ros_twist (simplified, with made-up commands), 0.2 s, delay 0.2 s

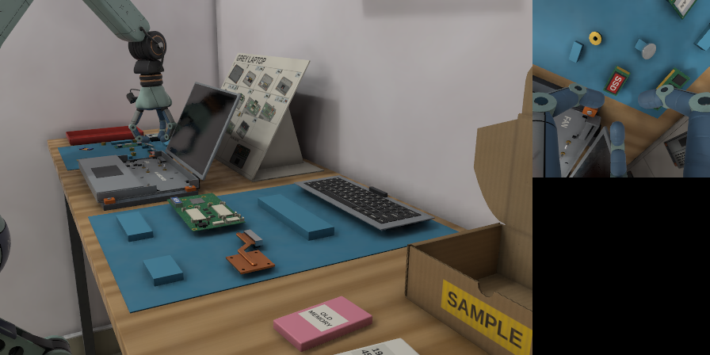R 434 204 43, 3 -3 -100, 100 -2 3, 42, tips 0 -29 133, 25 15 133, -26 9 132. Base. Camera 99 -1184 345, 41 87 -28, 90 -43 -2

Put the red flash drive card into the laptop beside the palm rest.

twist: {linear: {x: 0.000, y: 0.000, z: 0.000}, angular: {x: 0.00, y: 0.00, z: 0.00}}
gripper: {position: 0.043}
thumb: {thumb_x: 0.000, thumb_y: 0.000, thumb_z: 0.000}
index: {index_x: 0.000, index_y: 0.000, index_z: 0.000}
middle: {middle_x: 0.000, middle_y: 0.000, middle_z: 0.000}
cmd_vel: {linear: {x: 0.002, y: -0.001}, angular: {z: 0.00}}
